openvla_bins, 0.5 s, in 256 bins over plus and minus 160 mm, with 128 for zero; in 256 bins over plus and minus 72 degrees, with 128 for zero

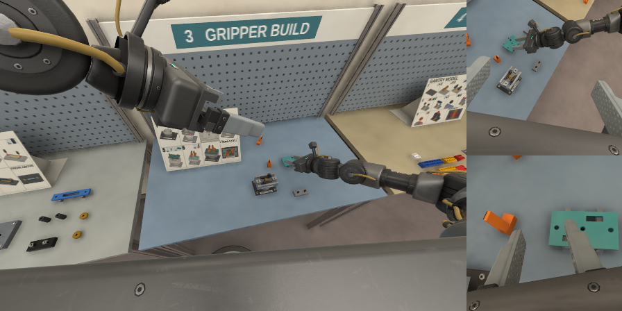R 300 20 796, -34 -14 93, 89 -36 27, 43. L -1 -74 256, 72 6 69, 52 61 -60, 110. Base. Camera 1611, 0 -59 -80

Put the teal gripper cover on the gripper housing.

153 122 152 128 141 145 100 128 128 128 128 128 128 255 128 128 128
